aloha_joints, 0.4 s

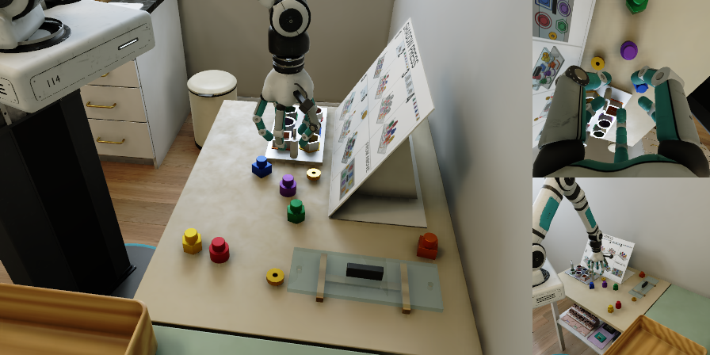R joints -30 36 115 -2 29 -141, 473 232 891, 1 -1 -100, -99 13 -1, 58, tips 0 -37 147, 35 -12 147, 22 30 146, -22 30 147, -35 -11 146. Torso joints 745. Base. Camera 834 -488 1418, -39 68 -62, 87 49 -1
[-0.517, 0.620, 2.005, -0.030, 0.509, -2.466, 0.37, 0.000, -0.037, 0.147, 0.035, -0.012, 0.147, 0.022, 0.030, 0.146, -0.022, 0.030, 0.147, -0.035, -0.011, 0.146, 0.745, 0.000, 0.000, 0.000]

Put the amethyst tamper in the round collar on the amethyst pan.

[-0.398, 0.715, 1.966, -0.013, 0.457, -2.612, 0.37, 0.000, -0.037, 0.147, 0.036, -0.011, 0.147, 0.022, 0.030, 0.146, -0.021, 0.031, 0.147, -0.035, -0.011, 0.146, 0.745, 0.000, 0.000, 0.000]
